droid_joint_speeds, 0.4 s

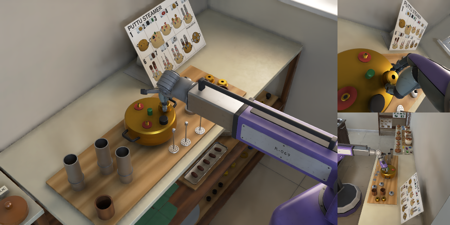R joints -22 87 151 -29 -65 58, 738 203 129, -1 2 -100, 88 -47 -2, 35, tips 16 22 122, 24 73 123, 7 73 123, -8 29 65, -17 31 57. Torso joints 700. Base. Camera -201 689 1148, 62 -33 -71, -48 -88 -1

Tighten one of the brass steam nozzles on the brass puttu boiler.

[-0.08, 0.01, 0.215, -0.13, -1.26, 1.75, 0.78, -0.002, 0.003, 0.000, 0.002, 0.000, 0.000, -0.002, 0.000, 0.000, 0.000, 0.000, 0.000, -0.001, 0.000, 0.004, 0.000, 0.000, 0.000, 0.000]
